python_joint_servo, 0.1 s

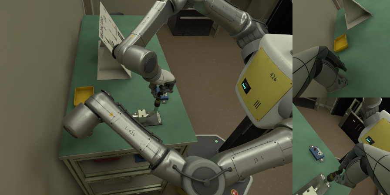R joints 119 25 -120 72 -31 99 19, 522 1 177, 1 -1 -100, -88 -48 0, 6, tips 16 35 135, 17 66 136, 7 47 80, -11 43 71. L joints 70 32 -42 66 82 -73 -27, 800 104 76, 0 0 -100, -42 91 0, 17, tips 15 -32 134, 26 -65 135, 7 -65 135, -11 -47 60. Torso joints 652. Base. Camera 638 488 688, -9 -67 -74, -100 5 8
right.servo_j([2.085, 0.429, -2.086, 1.265, -0.534, 1.728, 0.335])
right.gripper.move(0.006)
right.move_thumb(0.016, 0.035, 0.135)
right.move_index(0.017, 0.066, 0.136)
right.move_middle(0.007, 0.047, 0.080)
right.move_ring(-0.011, 0.043, 0.071)
left.servo_j([1.216, 0.554, -0.732, 1.149, 1.429, -1.271, -0.472])
left.gripper.move(0.017)
left.move_thumb(0.015, -0.032, 0.134)
left.move_index(0.026, -0.065, 0.135)
left.move_middle(0.007, -0.065, 0.135)
left.move_ring(-0.011, -0.047, 0.060)
torso.move(0.652)
base.move(0.000, 0.000, 0.000)

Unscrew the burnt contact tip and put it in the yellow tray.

right.servo_j([2.071, 0.498, -2.128, 1.312, -0.364, 1.607, 0.600])
right.gripper.move(0.000)
right.move_thumb(0.017, 0.040, 0.135)
right.move_index(0.018, 0.060, 0.136)
left.servo_j([1.215, 0.555, -0.731, 1.151, 1.430, -1.272, -0.471])
left.gripper.move(0.002)
left.move_thumb(0.011, -0.048, 0.130)
left.move_index(0.024, -0.056, 0.132)
left.move_middle(0.007, -0.060, 0.133)
left.move_ring(-0.011, -0.046, 0.060)
